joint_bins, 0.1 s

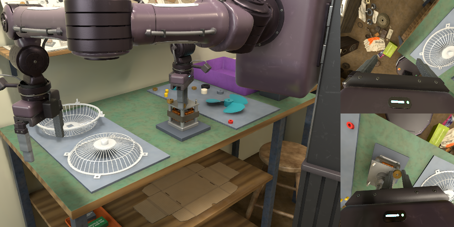R joints 94 26 -108 109 -74 -2 158, 405 -70 124, 0 0 -100, -24 97 0, 24. L joints 114 76 -119 93 -84 5 125, 443 462 196, 0 0 -100, 33 -95 0, 110. Torso joints 778. Base. Camera -218 866 589, 54 -74 -41, -81 -58 -1

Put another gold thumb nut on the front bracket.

128 128 128 128 128 128 127 0 128 128 128 128 128 128 128 255 128 128 128 128
